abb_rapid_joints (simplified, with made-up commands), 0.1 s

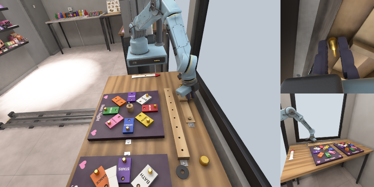R joints -24 59 -4 80 17 42 -40, 640 268 0, 6 25 -97, 50 -85 -19, 17. Torso joints 511. Base. Camera 1169 35 471, -78 -6 -62, 1 99 -10
MoveAbsJ [-23.6,58.5,-4.3,79.8,16.5,42.3,-40.4], v10, fine, tool0;
g_MoveTo 16.9;
Set_torso [511.0];
Set_base [0.0,0.0,0.0];

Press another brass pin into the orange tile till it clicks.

MoveAbsJ [-23.5,58.4,-4.3,80.1,16.6,42.2,-40.5], v20, fine, tool0;
g_MoveTo 5.9;
